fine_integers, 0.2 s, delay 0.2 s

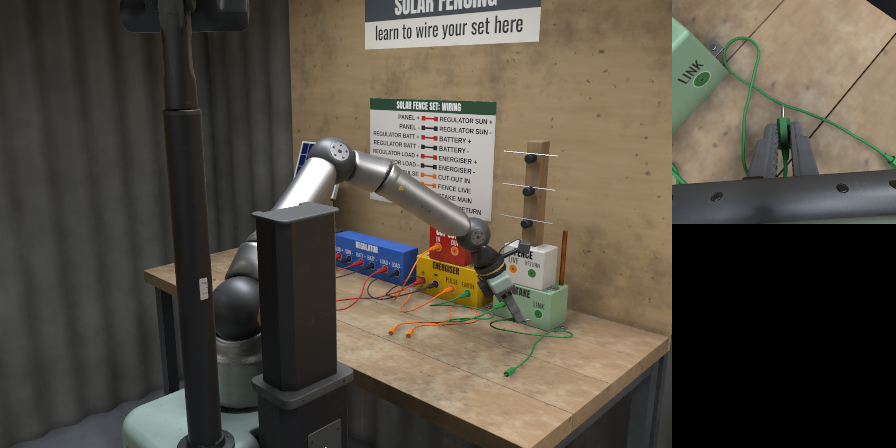R -148 -630 75, -35 -35 -87, -71 71 0, 12. Base. Camera -844 588 630, 71 -66 -24, -68 -73 -1
-14843,-63046,7479,10196,-24491,2624,1152,0,0,0

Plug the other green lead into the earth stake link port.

-13643,-68114,6028,18317,-20160,4762,0,18,3,1
